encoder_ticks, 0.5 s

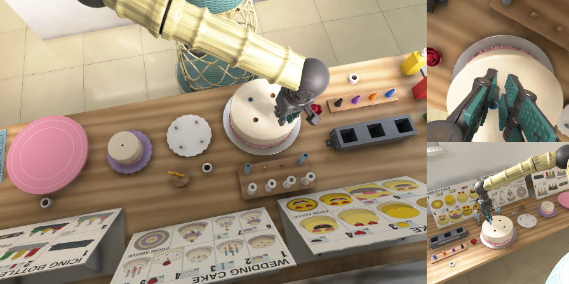R joints 121 16 57 92 -55 -72 55, 748 38 142, -9 -2 -100, 7 -100 2, 14. Torso joints 545. Base. Camera 1046 -216 915, -33 3 -94, 25 97 -6
3420,2231,2691,3090,1421,1230,2676,14,545,0,0,2048

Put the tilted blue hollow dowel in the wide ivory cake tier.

3404,2227,2682,3094,1409,1250,2682,31,545,0,0,2048
